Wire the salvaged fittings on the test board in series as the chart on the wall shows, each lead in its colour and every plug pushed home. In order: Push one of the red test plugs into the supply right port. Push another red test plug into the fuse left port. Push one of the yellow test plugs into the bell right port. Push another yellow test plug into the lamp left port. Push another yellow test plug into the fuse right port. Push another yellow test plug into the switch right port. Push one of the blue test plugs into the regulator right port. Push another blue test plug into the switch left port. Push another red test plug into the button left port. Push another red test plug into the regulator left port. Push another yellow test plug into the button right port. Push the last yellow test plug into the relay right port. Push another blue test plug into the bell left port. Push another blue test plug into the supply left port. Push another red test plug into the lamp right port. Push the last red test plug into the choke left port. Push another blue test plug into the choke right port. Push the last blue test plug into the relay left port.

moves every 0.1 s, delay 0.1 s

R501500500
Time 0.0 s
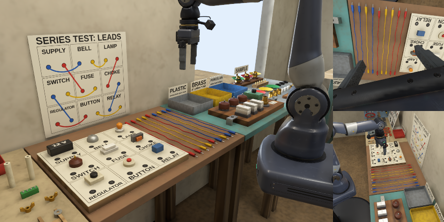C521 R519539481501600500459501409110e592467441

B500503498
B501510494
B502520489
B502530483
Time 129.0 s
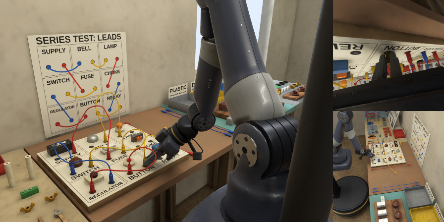C521 R482605423430571508488499401010e528480407

hold
R500499499
R500501499500499501514
hold
hold
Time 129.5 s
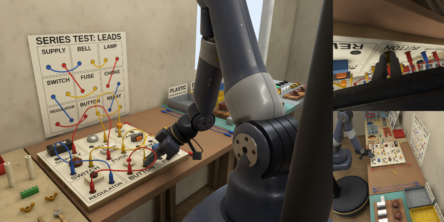C521 R482605423430571508489499401010e528480407

hold
R501499500
R504495500
R508488500
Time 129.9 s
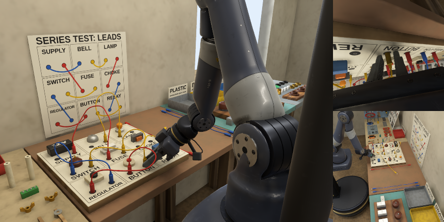C521 R482606423430571507489499401024e528480408

R516480499500500501500
R523473500
R527469501502496499500
R528470503504490495500
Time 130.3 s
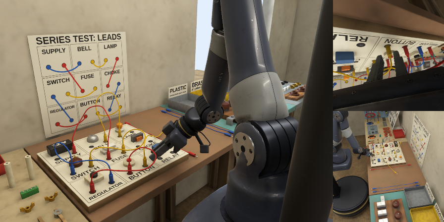C521 R489598423429570507489499401024e536474399

R525477510507483489500
R520485520510476483500
R512492535514471477500
R505496546518469473500
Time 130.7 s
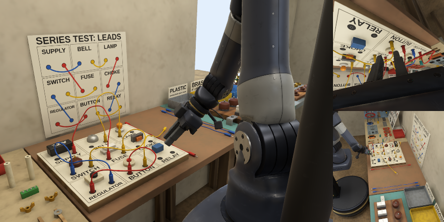C521 R499587427440580499514509401024e543468385

R500498554521470471500
R498497559523472470500
R496496562525474470500
R494494563527475471500
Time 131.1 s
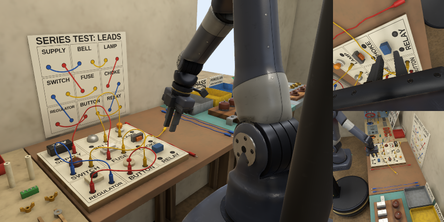C521 R501586449479598506561518423024e537470389

R492493560528476473500
R490495557527477476500
R489502549523480480500
R490511539519483484500
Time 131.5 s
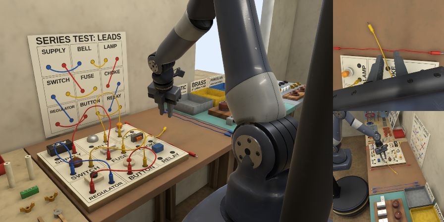C521 R499584476510590542589510456024e526475397

R492519526513487489500
R495523515507491494500
R498520507503495497500
R500515502
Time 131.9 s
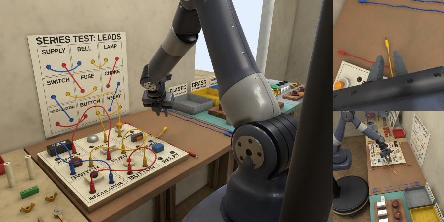C521 R496591489515578560597500476024e519482405

R501507500
hold
hold
R500500499
